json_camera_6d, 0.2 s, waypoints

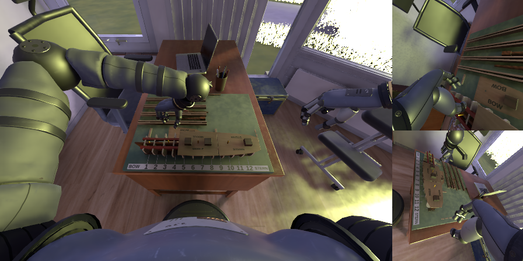R 362 -22 404, 0 56 83, -77 -52 36, 20, tips 15 29 125, 23 64 126, 7 65 126, -10 40 66, -21 39 60. L -104 -33 531, -15 72 68, 80 49 -34, 40, tips 15 -19 125, 24 -74 126, 6 -74 126, -10 -40 66, -22 -39 60. Base. Head 0 54. Camera 567, 0 -58 -82
{"right": {"position": [0.362, -0.022, 0.404], "rotation": [-0.632, 0.642, -0.434, -0.775, -0.522, 0.357], "gripper": 0.020, "thumb": [0.015, 0.029, 0.125], "index": [0.023, 0.064, 0.126], "middle": [0.007, 0.065, 0.126], "ring": [-0.010, 0.040, 0.066], "little": [-0.021, 0.039, 0.060]}, "left": {"position": [-0.104, -0.033, 0.531], "rotation": [0.575, -0.497, 0.650, 0.805, 0.488, -0.338], "gripper": 0.040, "thumb": [0.015, -0.019, 0.125], "index": [0.024, -0.074, 0.126], "middle": [0.006, -0.074, 0.126], "ring": [-0.010, -0.040, 0.066], "little": [-0.022, -0.039, 0.060]}, "base": [0.000, 0.000, 0.000], "head": [0.001, 0.950]}

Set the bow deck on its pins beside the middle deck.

{"right": {"position": [0.368, -0.024, 0.402], "rotation": [-0.652, 0.623, -0.432, -0.758, -0.535, 0.373], "gripper": 0.020, "thumb": [0.015, 0.029, 0.125], "index": [0.023, 0.064, 0.126], "middle": [0.007, 0.065, 0.126], "ring": [-0.010, 0.040, 0.066], "little": [-0.021, 0.039, 0.060]}, "left": {"position": [-0.072, -0.033, 0.547], "rotation": [0.367, -0.571, 0.734, 0.924, 0.311, -0.221], "gripper": 0.040, "thumb": [0.015, -0.019, 0.125], "index": [0.024, -0.074, 0.126], "middle": [0.006, -0.074, 0.126], "ring": [-0.010, -0.040, 0.065], "little": [-0.021, -0.039, 0.059]}, "base": [0.000, 0.000, 0.000], "head": [0.001, 0.949]}
